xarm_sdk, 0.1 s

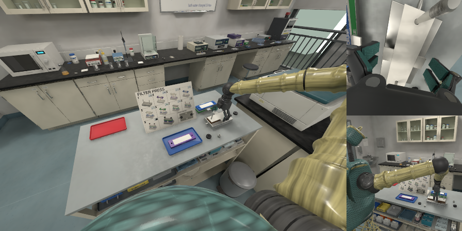R 670 -524 64, -1 0 -100, -98 -19 1, 112. Base. Head -14 44. Camera 130 -21 686, 70 -17 -70, -24 -97 0
arm.set_servo_cartesian([670.4, -524.1, 63.6, 179.6, 0.0, -79.3])
arm.set_gripper_position(850)
base.move(0.0, 0.0, 0.0)
head.move(-13.8, 44.0)

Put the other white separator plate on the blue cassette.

arm.set_servo_cartesian([670.9, -523.9, 53.9, 179.8, 0.0, -79.2])
